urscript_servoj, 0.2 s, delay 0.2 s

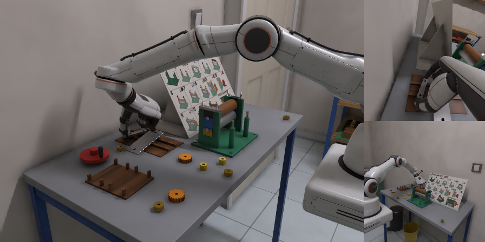R joints -23 60 54 -70 98 118, 788 117 27, 32 -10 -94, -29 -96 0, 47, tips 21 19 177, 22 111 178, 9 63 90, -14 60 80, -31 59 73. Torso joints 483. Base. Camera 51 882 496, 54 -76 -38, -81 -58 1
servoj([-0.3927, 1.0477, 0.9345, -1.2199, 1.7157, 2.0537])
rq_move(168)
set_thumb([0.021, 0.019, 0.177])
set_index([0.022, 0.111, 0.178])
set_middle([0.009, 0.063, 0.090])
set_ring([-0.014, 0.060, 0.080])
set_little([-0.031, 0.059, 0.073])
set_torso([0.483])
set_base([0.000, 0.000, 0.0000])

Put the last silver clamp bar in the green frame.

servoj([-0.3870, 0.9782, 0.9793, -1.2419, 1.8181, 2.0552])
rq_move(195)
set_thumb([0.022, 0.033, 0.175])
set_index([0.023, 0.098, 0.176])
set_little([-0.030, 0.059, 0.073])
set_base([0.000, 0.000, 0.0001])
